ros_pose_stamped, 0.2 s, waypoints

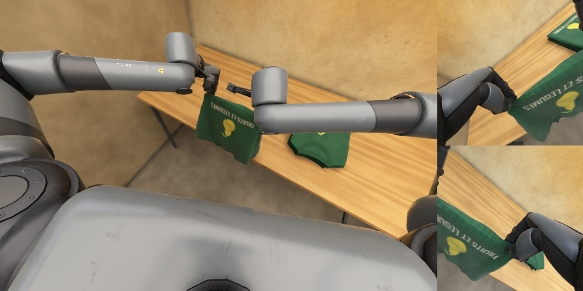R 480 -80 324, -1 1 -100, 92 -39 -1, 2, tips 13 36 123, 24 53 126, 6 55 126, -13 46 120. L 564 110 325, 0 1 -100, -92 39 0, 0, tips 13 -39 123, 24 -49 125, 6 -53 125, -13 -47 121. Base. Head 9 62. Camera 113 10 735, 46 7 -88, 16 -99 0
right_pose: {position: {x: 0.4798, y: -0.0800, z: 0.3239}, orientation: {x: -0.834, y: -0.551, z: 0.002, w: 0.005}}
right_gripper: {position: 0.0020}
right_thumb: {thumb_x: 0.0132, thumb_y: 0.0355, thumb_z: 0.1235}
right_index: {index_x: 0.0240, index_y: 0.0529, index_z: 0.1257}
right_middle: {middle_x: 0.0056, middle_y: 0.0551, middle_z: 0.1256}
right_ring: {ring_x: -0.0125, ring_y: 0.0464, ring_z: 0.1202}
left_pose: {position: {x: 0.5635, y: 0.1101, z: 0.3247}, orientation: {x: -0.554, y: 0.833, z: 0.004, w: 0.002}}
left_gripper: {position: 0.0000}
left_thumb: {thumb_x: 0.0129, thumb_y: -0.0394, thumb_z: 0.1232}
left_index: {index_x: 0.0237, index_y: -0.0493, index_z: 0.1246}
left_middle: {middle_x: 0.0056, middle_y: -0.0530, middle_z: 0.1255}
left_ring: {ring_x: -0.0126, ring_y: -0.0473, ring_z: 0.1206}
base: {forward: 0.0000, left: 0.0000, turn_left: 0.000}
head: {pan: 0.156, tilt: 1.083}

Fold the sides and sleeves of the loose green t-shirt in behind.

right_pose: {position: {x: 0.4920, y: -0.0861, z: 0.3138}, orientation: {x: -0.834, y: -0.552, z: 0.005, w: 0.010}}
right_gripper: {position: 0.0000}
right_thumb: {thumb_x: 0.0226, thumb_y: 0.0768, thumb_z: 0.1018}
right_index: {index_x: 0.0220, index_y: 0.0250, index_z: 0.1117}
right_middle: {middle_x: 0.0056, middle_y: 0.0401, middle_z: 0.1176}
right_ring: {ring_x: -0.0119, ring_y: 0.0426, ring_z: 0.1182}
left_pose: {position: {x: 0.5765, y: 0.1051, z: 0.3145}, orientation: {x: -0.554, y: 0.833, z: 0.006, w: -0.002}}
left_thumb: {thumb_x: 0.0224, thumb_y: -0.0777, thumb_z: 0.1014}
left_index: {index_x: 0.0218, index_y: -0.0249, index_z: 0.1114}
left_middle: {middle_x: 0.0056, middle_y: -0.0391, middle_z: 0.1177}
left_ring: {ring_x: -0.0121, ring_y: -0.0473, ring_z: 0.1206}
base: {forward: -0.0001, left: 0.0000, turn_left: 0.000}
